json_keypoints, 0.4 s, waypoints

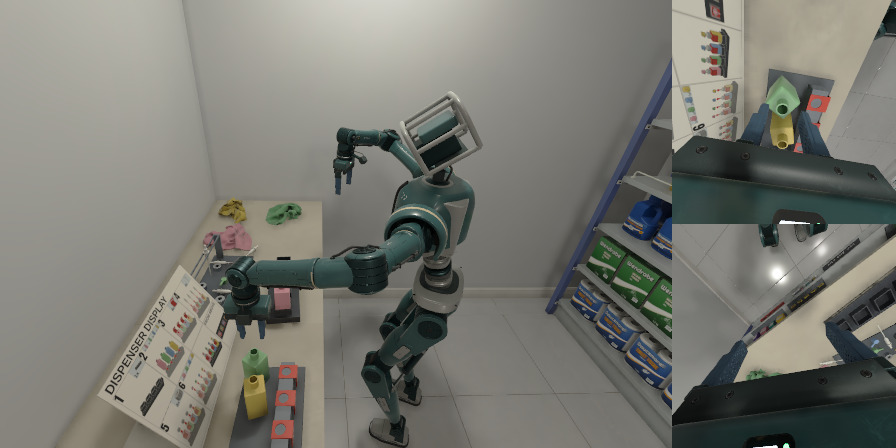R 401 -113 358, 0 0 -100, 0 100 0, 110. L 390 567 191, -2 0 -100, -93 -37 2, 42. Base. Camera -24 1039 883, 32 -81 -50, -92 -38 4
{"right": {"points": [400.8, -113.2, 478.1, 400.6, -178.0, 358.0, 401.0, -48.0, 358.2]}, "left": {"points": [392.2, 567.6, 310.7, 361.1, 555.6, 191.4, 418.6, 578.5, 190.1]}, "base": [0.0, 0.0, 0.000]}

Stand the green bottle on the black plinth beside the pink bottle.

{"right": {"points": [401.0, -113.1, 478.0, 400.8, -178.0, 358.0, 401.2, -48.0, 358.1]}, "left": {"points": [387.7, 581.7, 293.0, 356.8, 570.7, 173.5, 414.5, 593.0, 172.6]}, "base": [-0.3, 0.1, 0.000]}
